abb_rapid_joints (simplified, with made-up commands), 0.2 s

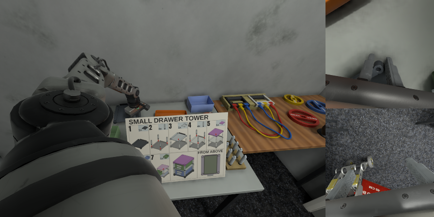R joints -5 110 9 106 110 -88 18, 359 -428 353, 0 0 -100, 0 -100 0, 110. L joints 66 79 -120 58 121 -44 74, 279 637 14, 0 0 -100, -95 -30 0, 24. Torso joints 469. Base. Head 56 40. Camera 88 70 592, 43 63 -64, 83 -56 0
T_ROB_R: MoveAbsJ [-5.0,110.2,8.8,106.2,110.3,-87.6,18.2], v10, fine, tool0;
T_ROB_R: g_MoveTo 110.0;
T_ROB_L: MoveAbsJ [66.3,79.0,-120.1,58.4,121.1,-43.6,74.4], v10, fine, tool0;
T_ROB_L: g_MoveTo 24.3;
Set_torso [469.0];
Set_base [0.0,0.0,0.0];
Set_head [55.9,40.0];

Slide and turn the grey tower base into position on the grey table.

T_ROB_L: MoveAbsJ [65.8,78.9,-119.8,57.5,121.9,-43.8,73.3], v20, fine, tool0;
Set_head [55.8,39.9];
